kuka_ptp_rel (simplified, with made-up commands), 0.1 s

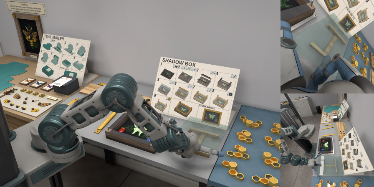R joints 99 -42 50 99 -46 8 35, 482 -412 50, 73 20 -66, 26 -97 0, 160, tips 0 -126 136, -24 0 99, 0 126 136, 3 0 147. Torso joints 575. Base. Camera -343 -940 846, 62 62 -48, 69 -72 -4

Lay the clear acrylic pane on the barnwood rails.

PTP_REL {A1 0.06, A2 0.04, A3 -0.04, A4 0.03, A5 -0.05, A6 0.08, A7 -0.05}
SET_base({forward 0.0, left 0.0, turn_left 0.07})
